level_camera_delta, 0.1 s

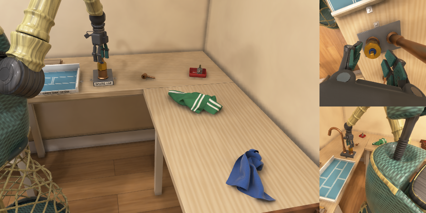R -327 585 1509, 0 100 0, 36 0 93, 63. Base. Camera 1604, 1 52 86, 100 -3 0

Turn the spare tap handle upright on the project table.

R511481503500499500495 B500500500
